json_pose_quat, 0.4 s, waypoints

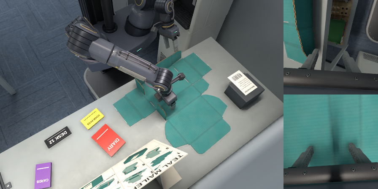R 545 -49 776, 0 21 -98, 100 1 0, 88. L 327 166 790, 42 0 -91, -91 -1 -42, 60. Base. Camera 857 -425 1689, -39 29 -88, 59 81 1
{"right": {"position": [0.545, -0.049, 0.776], "rotation": [0.074, -0.700, -0.707, -0.074], "gripper": 0.088}, "left": {"position": [0.327, 0.166, 0.790], "rotation": [0.152, -0.694, 0.688, -0.151], "gripper": 0.060}, "base": [0.000, 0.000, 0.000]}

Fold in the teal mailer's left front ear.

{"right": {"position": [0.544, -0.049, 0.768]}, "left": {"position": [0.360, 0.166, 0.790], "rotation": [0.152, -0.697, 0.684, -0.150]}}
